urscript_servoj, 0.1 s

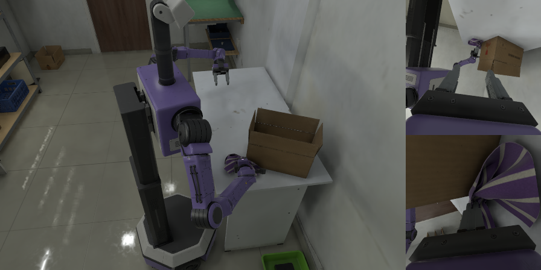R joints 162 133 -25 113 83 37 -2, 371 -112 45, 35 81 -47, -5 -49 -87, 2. L joints 64 67 104 69 104 122 29, 468 342 241, -27 -87 -42, 95 -30 0, 60. Torso joints 800. Base. Camera -167 -905 1102, 28 68 -68, 92 -38 -1
servoj([2.8250, 2.3250, -0.4355, 1.9749, 1.4521, 0.6402, -0.0321]) # right
rq_move(248) # right
servoj([1.1147, 1.1645, 1.8106, 1.2005, 1.8163, 2.1295, 0.5046]) # left
rq_move(93) # left
set_torso([0.800])
set_base([0.000, 0.000, 0.0000])

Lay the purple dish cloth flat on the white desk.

rq_move(255) # right
set_base([0.000, 0.000, -0.0001])
